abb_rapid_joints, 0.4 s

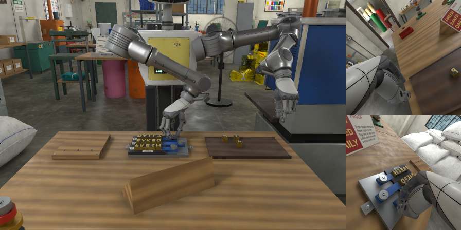R joints 97 22 -101 91 -93 98 -17, 513 -31 41, 0 -1 -100, 23 -97 1, 18, tips 16 34 134, 26 68 135, 7 68 135, -11 45 61. L joints 81 91 -98 126 51 -43 68, 604 373 131, 0 -1 -100, -100 9 0, 14, tips 15 -29 134, 16 -73 136, 7 -47 80, -11 -43 71. Torso joints 654. Base. Camera 1478 -184 478, -93 14 -34, 15 99 0
T_ROB_R: MoveAbsJ [97.2,22.0,-101.0,91.4,-92.9,98.2,-16.7], vmax, fine, tool0;
T_ROB_R: g_MoveTo 17.9;
T_ROB_R: Set_thumb [15.8,33.8,133.8];
T_ROB_R: Set_index [25.9,67.9,135.3];
T_ROB_R: Set_middle [7.0,67.9,135.1];
T_ROB_R: Set_ring [-10.8,45.0,61.5];
T_ROB_L: MoveAbsJ [81.1,91.1,-97.7,125.9,51.1,-43.1,68.2], vmax, fine, tool0;
T_ROB_L: g_MoveTo 14.1;
T_ROB_L: Set_thumb [15.1,-29.4,134.2];
T_ROB_L: Set_index [16.2,-72.6,135.9];
T_ROB_L: Set_middle [7.0,-46.6,80.1];
T_ROB_L: Set_ring [-10.5,-43.5,71.4];
Set_torso [654.1];
Set_base [0.0,0.0,0.0];

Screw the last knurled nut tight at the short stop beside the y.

T_ROB_R: MoveAbsJ [92.0,22.4,-101.0,73.6,-67.3,100.5,16.2], vmax, fine, tool0;
T_ROB_R: g_MoveTo 3.2;
T_ROB_R: Set_thumb [17.8,50.7,128.4];
T_ROB_R: Set_index [24.6,61.5,133.3];
T_ROB_R: Set_middle [6.6,60.6,132.2];
T_ROB_R: Set_ring [-10.7,45.4,60.9];
T_ROB_L: MoveAbsJ [81.1,91.1,-97.7,126.0,50.9,-43.1,68.3], vmax, fine, tool0;
T_ROB_L: Set_thumb [14.9,-29.5,134.2];
T_ROB_L: Set_index [16.0,-72.4,135.9];
T_ROB_L: Set_middle [6.9,-46.6,80.2];
T_ROB_L: Set_ring [-10.5,-43.5,71.5];
